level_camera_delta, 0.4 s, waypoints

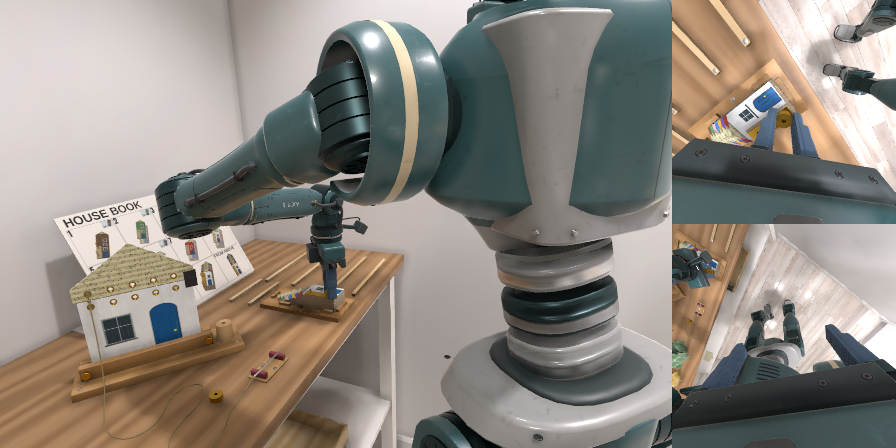R 289 -40 723, 0 100 0, 94 0 34, 110. L -33 378 789, -1 100 1, 27 1 -96, 21. Base. Camera 438, -1 27 96, 100 5 0

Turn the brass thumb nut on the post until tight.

R500500500 L500500500499583500490 B500500500
